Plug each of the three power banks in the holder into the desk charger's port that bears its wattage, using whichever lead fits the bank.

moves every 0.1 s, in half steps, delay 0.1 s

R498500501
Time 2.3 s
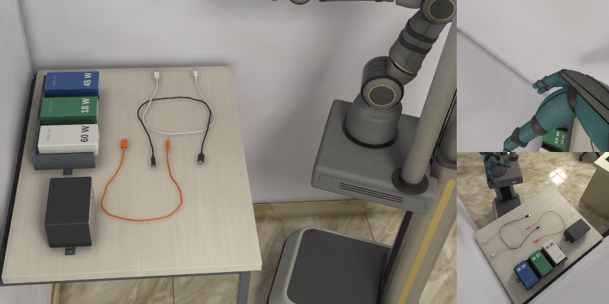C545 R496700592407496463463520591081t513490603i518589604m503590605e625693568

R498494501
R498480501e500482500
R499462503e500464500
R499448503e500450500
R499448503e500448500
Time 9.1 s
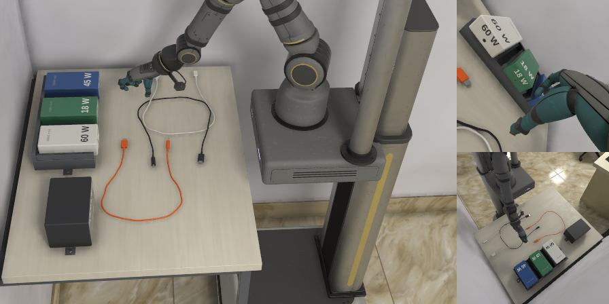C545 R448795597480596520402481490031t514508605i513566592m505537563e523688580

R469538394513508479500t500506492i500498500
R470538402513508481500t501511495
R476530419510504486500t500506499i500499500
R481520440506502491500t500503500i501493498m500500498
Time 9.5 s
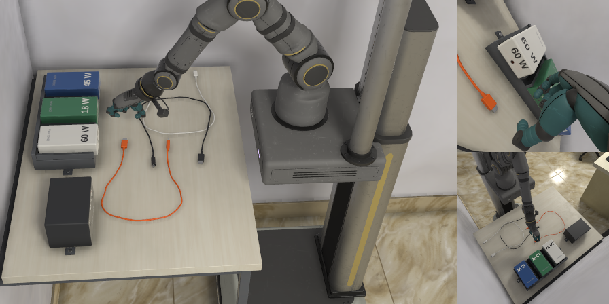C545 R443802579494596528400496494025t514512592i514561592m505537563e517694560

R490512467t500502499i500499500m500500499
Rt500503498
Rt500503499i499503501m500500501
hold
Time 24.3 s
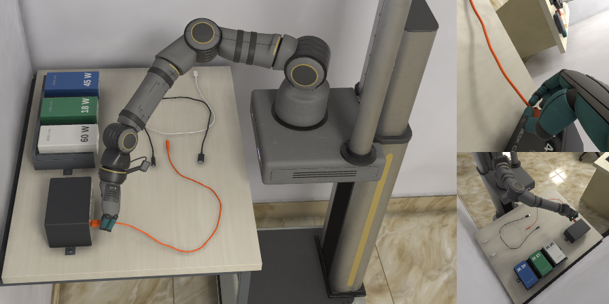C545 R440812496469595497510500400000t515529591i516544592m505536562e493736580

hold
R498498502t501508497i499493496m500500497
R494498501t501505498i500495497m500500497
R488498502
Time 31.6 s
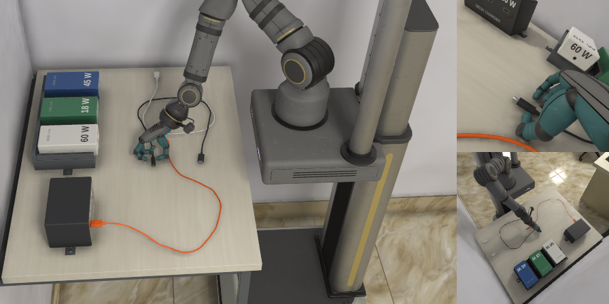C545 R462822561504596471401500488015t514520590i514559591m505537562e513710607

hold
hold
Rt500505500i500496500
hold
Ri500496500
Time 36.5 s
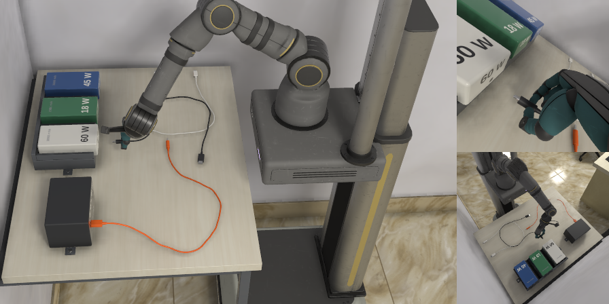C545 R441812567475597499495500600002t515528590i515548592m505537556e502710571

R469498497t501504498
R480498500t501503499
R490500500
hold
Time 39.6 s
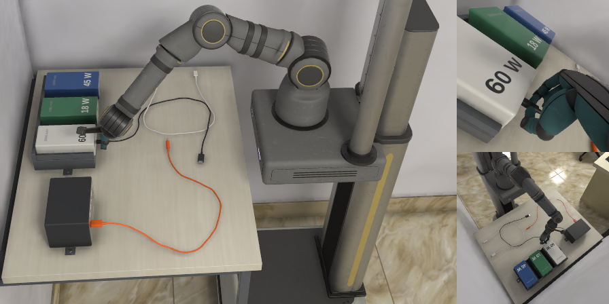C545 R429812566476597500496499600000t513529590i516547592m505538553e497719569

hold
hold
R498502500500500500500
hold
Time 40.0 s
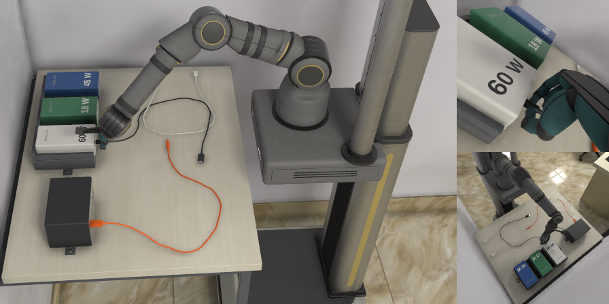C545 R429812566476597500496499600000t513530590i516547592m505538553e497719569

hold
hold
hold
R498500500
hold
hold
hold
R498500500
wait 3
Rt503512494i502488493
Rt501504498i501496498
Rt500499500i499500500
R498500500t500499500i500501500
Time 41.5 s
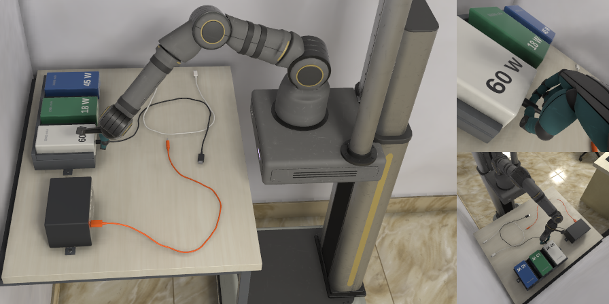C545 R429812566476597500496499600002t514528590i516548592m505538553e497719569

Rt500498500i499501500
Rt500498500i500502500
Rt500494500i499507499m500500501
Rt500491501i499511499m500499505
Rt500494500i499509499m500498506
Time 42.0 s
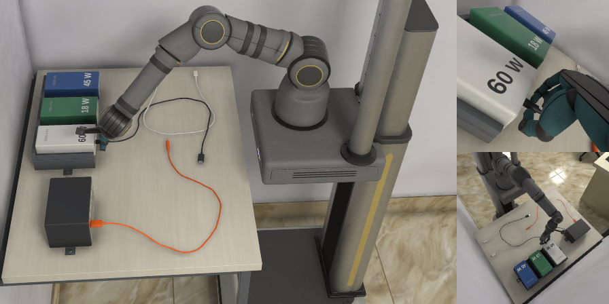C545 R429812566476597500496499600008t514524590i515553592m505538553e497719569

Rt500498500i499504500m500499506
R500498502m500500505
R498492500
R498482500
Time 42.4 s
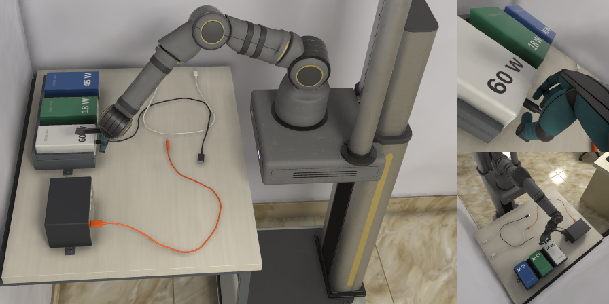C545 R429812566476597500496499600015t514520590i514559591m505536561e497719569

R511466502498506500500m500500501
R529452505498514498500
R552442507499528496500
R564440507499544494500
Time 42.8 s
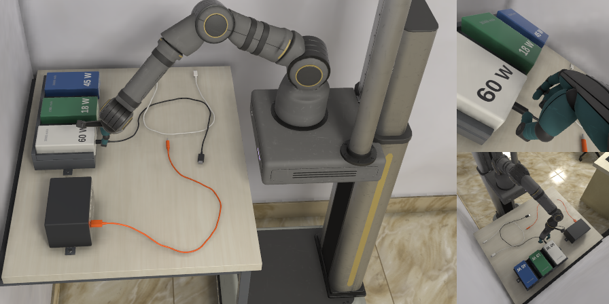C545 R432806566476597500502500600014t514521590i514559591m505536562e499715570

R568450504499558492500
R563464503499564492500
R561476501501568494500
R559484502503568495500
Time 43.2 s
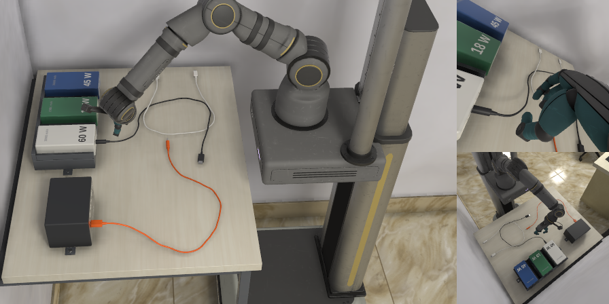C545 R443798567481598507535500594014t514520590i514559591m505536562e502709571

R559492500504570497500
R559500500504570497500
R559508502504570499500
R559516502504568501500
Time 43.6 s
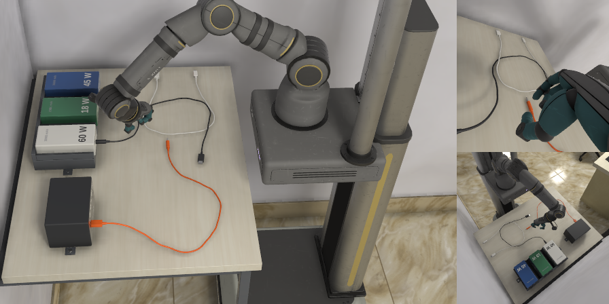C545 R454796567487598516571498570014t514520590i514559591m505536562e502710571

R559524502507566503500
R559530500507566503500
R557538500509566505500e492514526
R555540500509564505500e492516538
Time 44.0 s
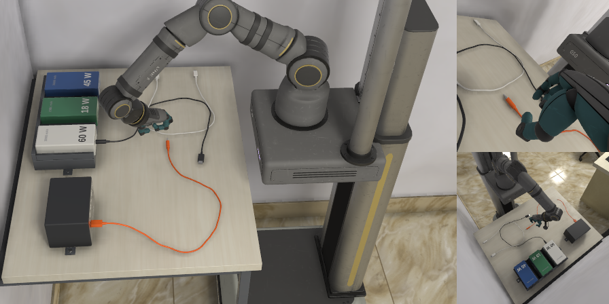C545 R465801567493597524594498535014t514520590i514559591m505536562e501711573

R545534500507552505500e494516544
R533526502505538505500e496512537
R516514501503520504500e498508525
R506506501
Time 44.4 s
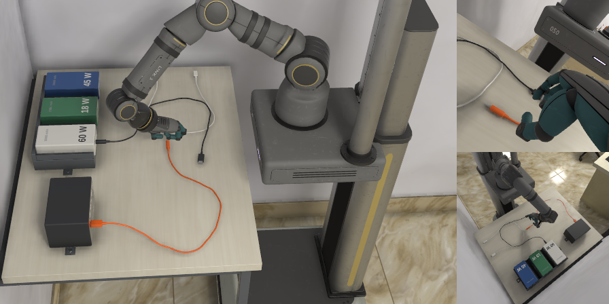C545 R473807567498596529600500505014t514520590i514559591m505536562e500714579

hold
hold
R499508508
R499520514500498500500
R496538525500494498500
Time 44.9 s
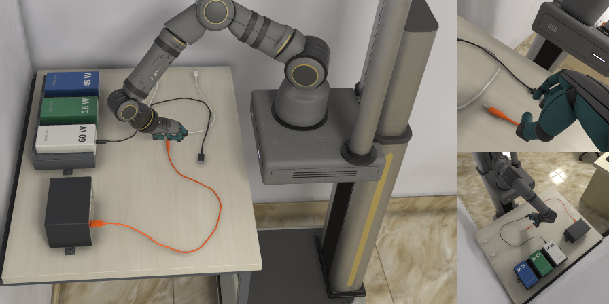C545 R473807567499596530600500504014t514520590i514559591m505536562e500714581

R496550533498490498500
R494556536498490500500
R495554531500492500500
R498544523500494500500
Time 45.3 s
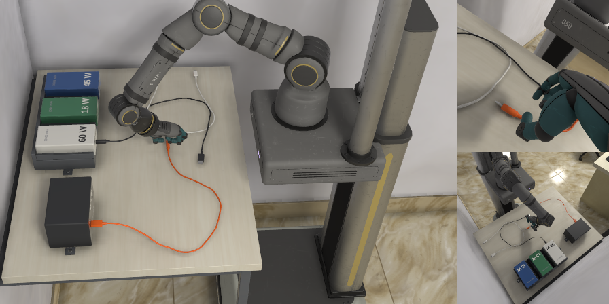C545 R473816572498596529600499508014t514520590i514559591m505536562e498719582

R498534513
R499522508
R499516504
hold
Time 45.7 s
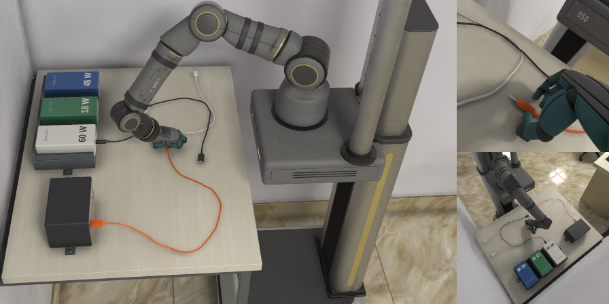C545 R472822575498596529599499511014t514520590i514559591m505536562e496724582

hold
Rt500500501
hold
hold
Rt501504500i501495500
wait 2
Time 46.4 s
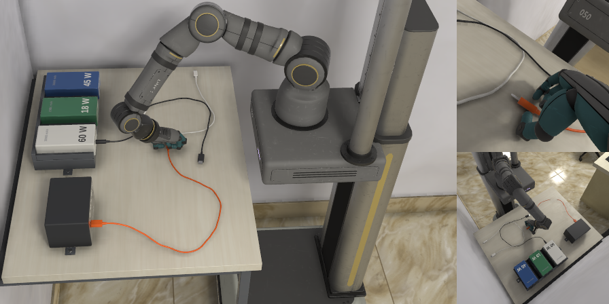C545 R472823576497596529599500511013t514521590i514558591m505536562e496724582

Rt500503500i500496500
Rt500502501i500496501
Ri500496501
Rt500502500i501495500
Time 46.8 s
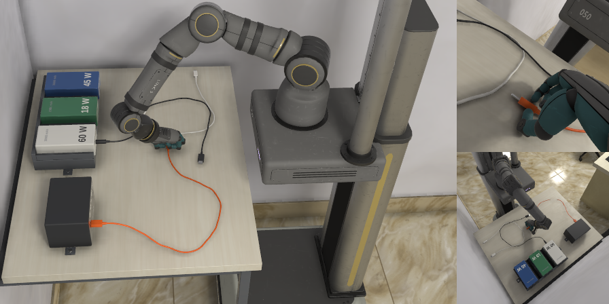C545 R472823576497596529599500511006t515525590i515552591m505536562e496724582

Rt500503500i501495500
Ri501495500
Rt499503500i500495500
Rt499500500i500499499
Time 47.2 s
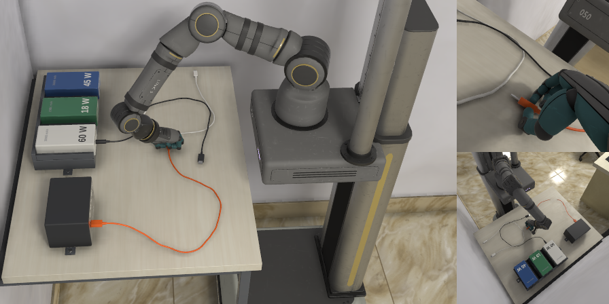C545 R472823576497596529599500511002t515527590i516547592m505536562e496724582

Rt500502499i500498498m500500499
Rt500505497i501496496m500500497
hold
R500496500t500506498i501494498m500500497
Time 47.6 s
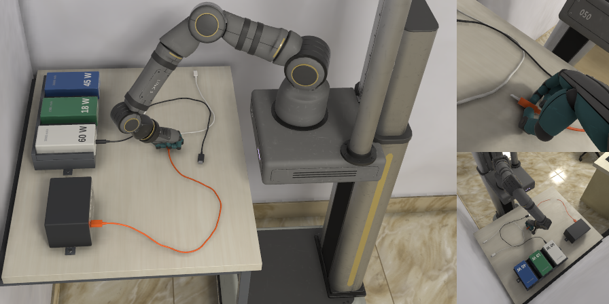C545 R472823576497596529599500511001t515528590i516546591m506536561e496724582

R500488500t500503499i500496499m500500497
R498476502500498500500t500501500i500498500
R497462505500492500500m500500497
R488450510500480500500m500501498
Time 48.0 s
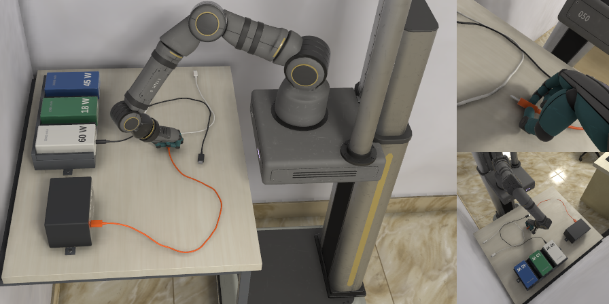C545 R472822576497596529599499511001t515528590i516546591m506536557e497723583

R479442518500464500500m500501499
R470442524500448500500
R462444529498438500500
R459452532498434500500
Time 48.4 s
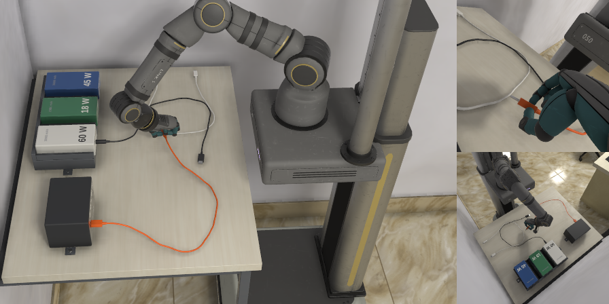C545 R469812578492596527595500530002t514527590i516546592m506537555e499716582

R459460534500432500500
R462470535500432500500
R459478534500432500500
R459490534500432500500
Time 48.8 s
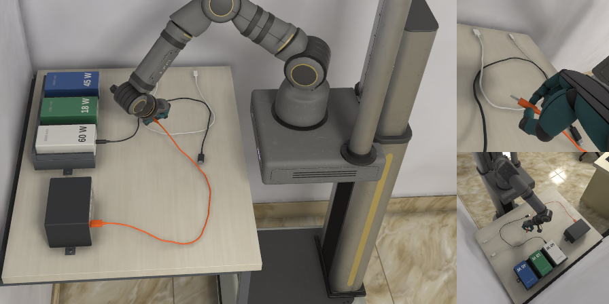C545 R461805584481596521575500566002t514527590i516546592m506537556e503709582

R459500534500432500500
R459512534500432500500
R459520534500432500500
R459528534500432500500t501503499i501497498
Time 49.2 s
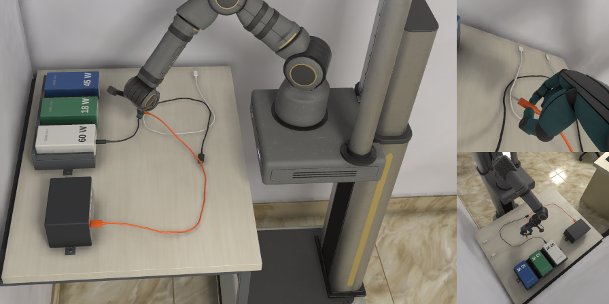C545 R454804590475596511541500591002t514527590i516546592m506537556e507705584

R459534534498436500500t501504499
R466532528498444500500i501496498m500500499
R475526521500458500500t501505498m500500498
R484516513500474500500t501506498i501495498
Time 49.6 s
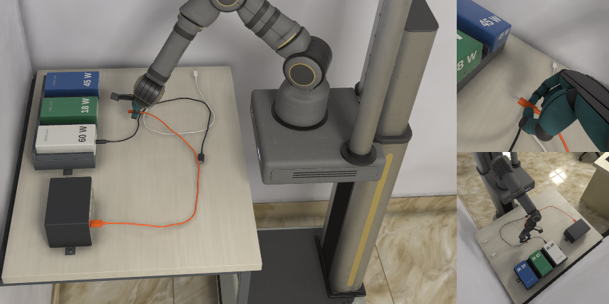C545 R447810595473596500502500600001t515528590i516546591m506537555e507705587

Rt500503499i500497499
Rt500502500i500498499
Rm500500501
Rt500502499m500500502
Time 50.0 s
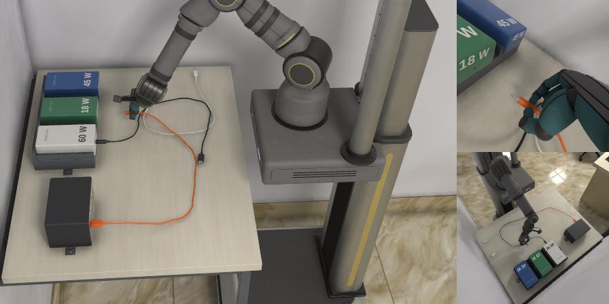C545 R445812597474596497491500600001t515528590i516546592m506537554e507705589

hold
R494500499
R481500497
R465498496
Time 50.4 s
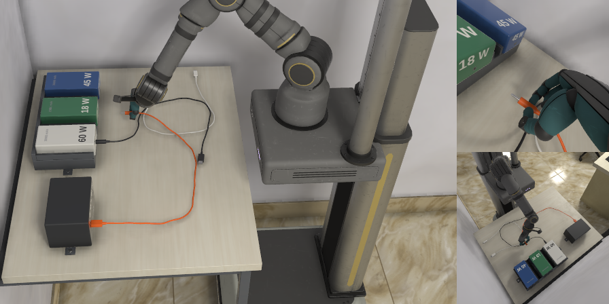C545 R445812597473596497491500600002t515528590i516546592m506537555e507705589

R448498495500498502500
R444498496
R448500495
R461498497t500503498i500497498
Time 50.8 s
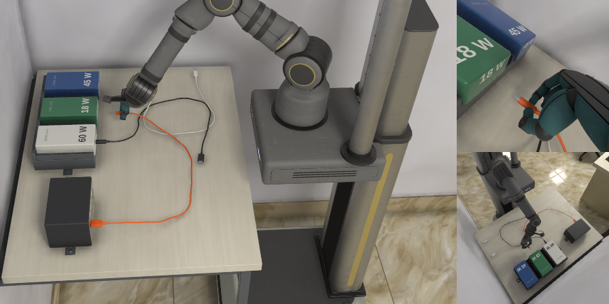C545 R437812596473596497490500599002t515528590i516546592m506537556e504709588

R473498497t500503499
R484498499i500498499
hold
hold
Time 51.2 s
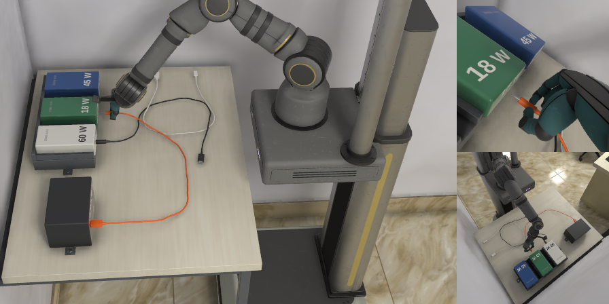C545 R431812595473596497490500599001t515528590i516546592m506537556e502712588

hold
R498500500500498502500
R496500501501498504500
R492500499
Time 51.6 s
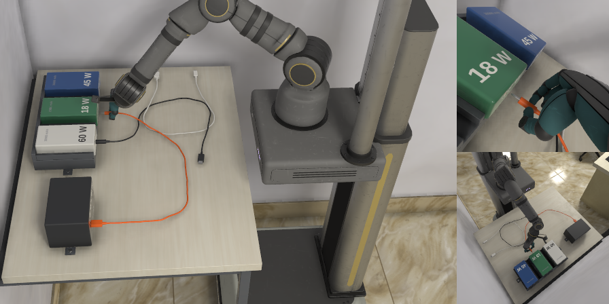C545 R431812595472596497490500599001t515528590i516546592m506537556e502713588

R490500500
R487500498
R488500500
hold
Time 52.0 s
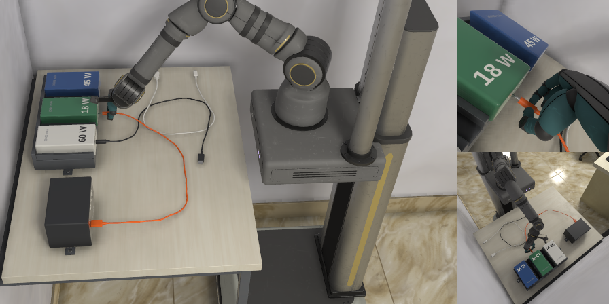C545 R429812595471596497489500599001t515528590i516546592m506537556e502713587

hold
Ri501497498
Ri501496498
Rt502504498m500500499
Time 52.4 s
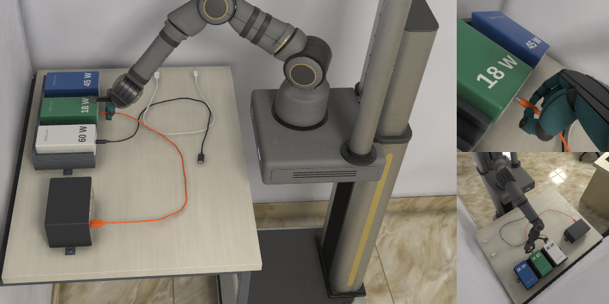C545 R428812595471596497489499599001t514528590i516546592m506537556e501714587

Rt502506497i501494496
R496500499t502511494i502489493
R496500499500504500500t502516492i503486490m500500499
R493500497
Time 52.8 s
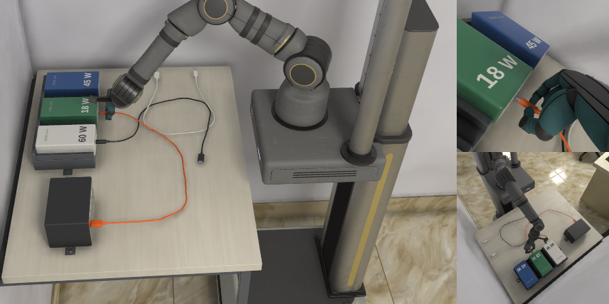C545 R428812595471596497489499599000t515528590i516545591m506537555e501714587

R491500497498506500500t502516492i503485491m500500499
R487498498
R487498498m500501499
R486498499i503485489
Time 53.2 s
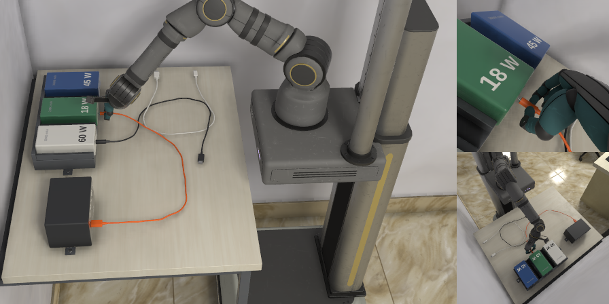C545 R427812595471596498492500600000t514529590i516545592m506537554e501715587

R484500499
R483500497
R483500497
hold
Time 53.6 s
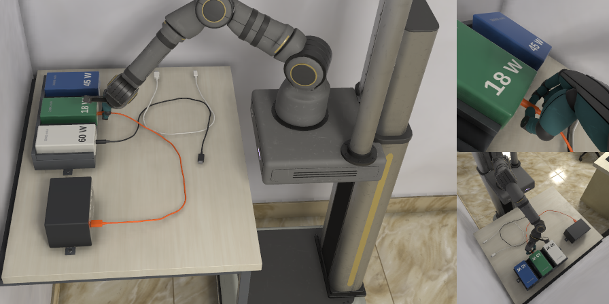C545 R426812595471596498492500600000t513529590i516545592m506538553e500716587

hold
hold
R498502500500500500500
hold
Rt505515491
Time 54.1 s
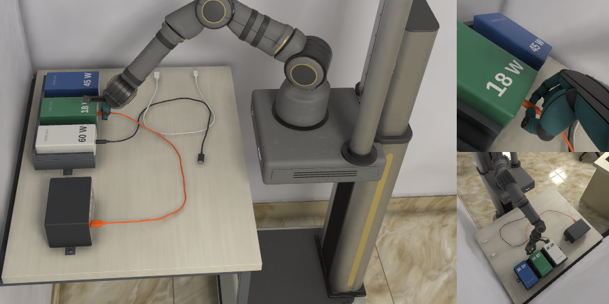C545 R425812595471596498493500600000t513529590i516545592m506538553e500717587

hold
R498500500
hold
R498500500
hold
hold
R498500500
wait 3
Rt503510495i502490494
Rt500502499i500498499
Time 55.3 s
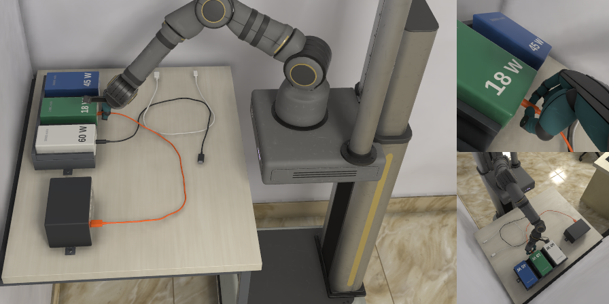C545 R426812595471596498492500600000t514529590i516545591m506538553e500716587

Rt500499500i500501500
Rt500499500i500502500
Rt500498500i500502500
Rt500498500i500502500
Rt500493501i499510500m500499503
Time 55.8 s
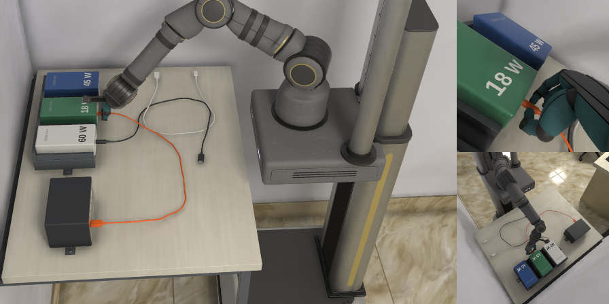C545 R425812595471596498492500600004t514527590i516548592m506538553e500716587

Rt500490500i499513500m500499506
Rt500491500m500498506
Rt500496500i499506500m500499506
hold
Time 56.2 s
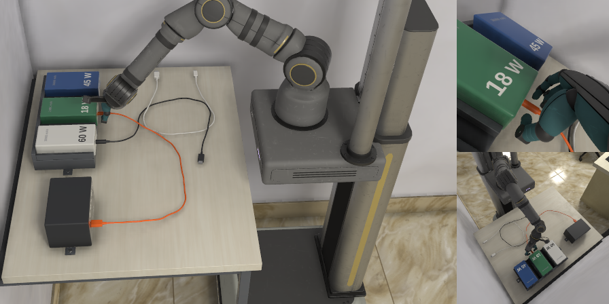C545 R425812595471596498492500600018t513517590i515560592m506536559e500716587

Rt500501500
R500496500
R498490500m499500501
R502478500502498500500
R517462503504492497500
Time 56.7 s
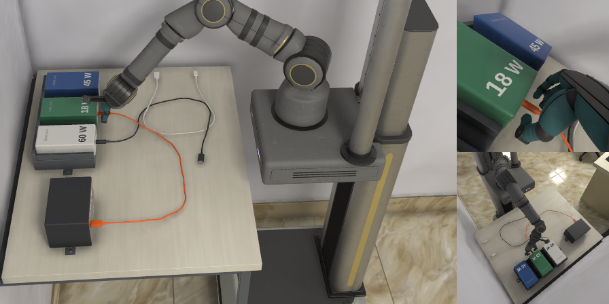C545 R425812595471596498492500600018t514518590i514561592m506536562e500716587

R536448508509484496500
R552442517515470493500
R557444533523456490500
R551456556526446487500
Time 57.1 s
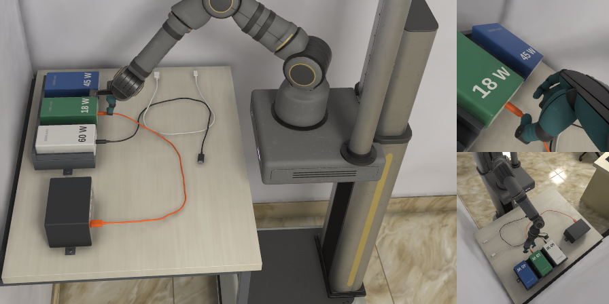C545 R430804596473596500483495599018t514518590i514561592m505536562e505707587

R543468574528442485500
R537478585525442483500
R534486587525442481500
R532492590523442482500
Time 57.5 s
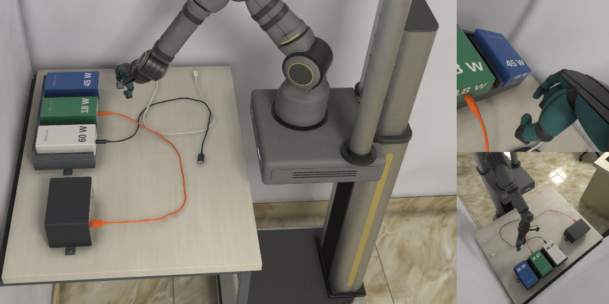C545 R439797608480598508450483585018t514518590i514561592m505536562e515697589

R532500590523440480500
R534506589522440478500
R534512589520440478500
R534520587520440476500
